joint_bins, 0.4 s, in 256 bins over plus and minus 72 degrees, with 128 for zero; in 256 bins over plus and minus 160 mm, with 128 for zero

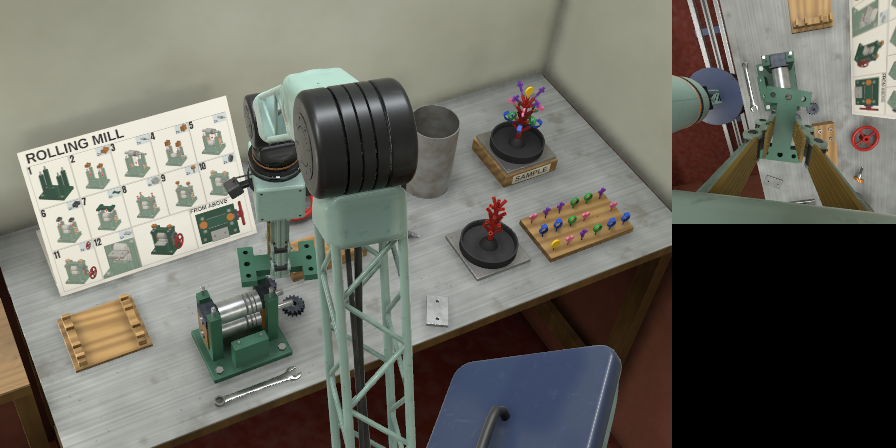R joints 102 17 117 -1 46 -83, -102 -587 217, -1 0 -100, -32 -95 0, 35. Torso joints 33. Base. Camera 411 469 1611, -34 -58 -74, -88 47 4

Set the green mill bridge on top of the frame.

117 129 130 128 125 114 37 128 128 128 128
